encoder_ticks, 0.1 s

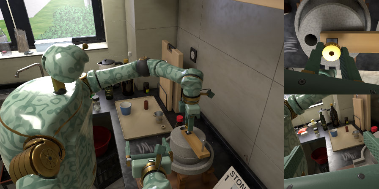R joints 40 48 -16 121 -69 78 -71, 388 -122 363, -15 99 -7, 99 15 -1, 110. L joints 112 14 -91 72 -120 118 22, 564 66 293, 2 1 -100, 8 -100 -1, 30. Torso joints 279. Base. Camera 400 -670 863, -3 87 -49, 100 2 -3
2509,2592,1862,3424,1258,2939,1240,110,3327,2212,1018,2866,678,3394,2301,30,279,0,0,2048

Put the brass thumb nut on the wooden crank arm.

2509,2592,1862,3423,1258,2939,1240,110,3320,2212,1018,2867,676,3388,2305,0,279,0,0,2048
